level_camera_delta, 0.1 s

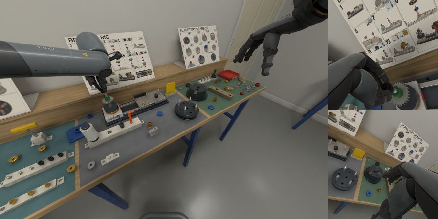R 291 133 376, 0 100 0, -17 0 99, 96, tips 17 -13 122, 29 106 123, 6 107 125, -18 107 121. L -307 284 477, -1 100 0, 78 0 -63, 16, tips 17 -30 123, 25 -62 124, 6 -63 124, -14 -42 56. Base. Head 0 42. Camera 1343, 0 67 74, 100 0 0

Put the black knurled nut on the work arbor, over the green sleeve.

R500500500 L500511505493501503485t501490498i500502499m500506497r500500501 B500500500 E500500
